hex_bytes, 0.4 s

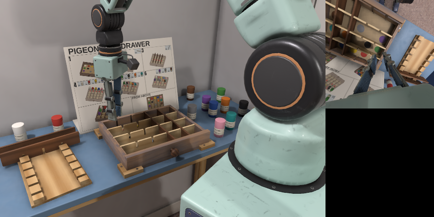R -142 363 711, 0 100 -1, -31 0 -95, 24. Camera 489, 1 44 90, 100 -2 0

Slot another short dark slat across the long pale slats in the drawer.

363AB88077F680F1AFD37
